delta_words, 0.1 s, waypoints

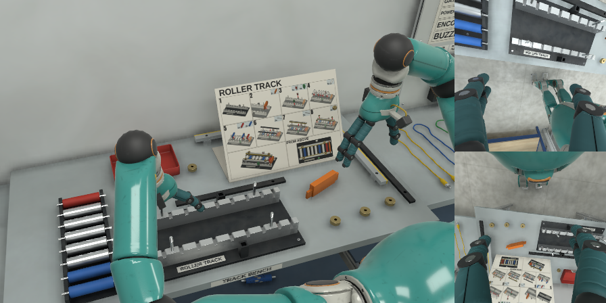R 321 635 817, 0 100 0, -88 0 -47, 126, tips 0 -75 146, 12 74 147, -12 74 147. L -123 742 694, 16 97 16, 89 -22 41, 126, tips 0 75 145, 12 -74 147, -12 -74 147. Base. Camera 1003, 0 62 78, 100 0 0

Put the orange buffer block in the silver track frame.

R right 0 tipaway 0 L right 22 down 38 away 41 tipnear 2 cw 6
